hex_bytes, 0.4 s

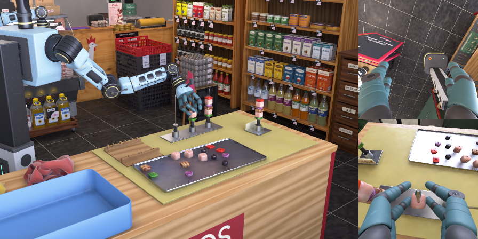R 70 628 1850, 48 74 -48, -71 0 -70, 26, tips 19 -21 131, 19 21 131, -19 21 131, -19 -21 131. L -755 448 2341, 0 100 0, 84 0 -55, 112, tips 19 66 131, 19 -66 131, -19 -66 131, -19 66 131. Base. Camera 751, 0 34 94, 100 0 0

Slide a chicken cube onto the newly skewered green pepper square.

7DF80581E800800800C3A8008008008008008008007F37F38008008007FD7F9801800800800000800800800800800800800800800800800800800800800
